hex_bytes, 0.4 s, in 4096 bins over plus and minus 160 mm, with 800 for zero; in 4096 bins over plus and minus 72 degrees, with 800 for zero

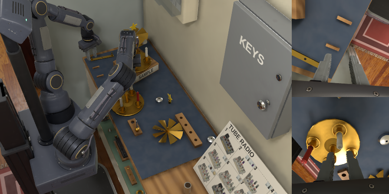R -111 1233 1304, 0 98 -18, 100 0 5, 22. L -337 1266 1514, 0 100 0, -74 0 -67, 32. Base. Camera 1386, -2 73 69, 100 3 0

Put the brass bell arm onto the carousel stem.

4B487F87B8038387FECD96D15CD9348008024EEB53800800800
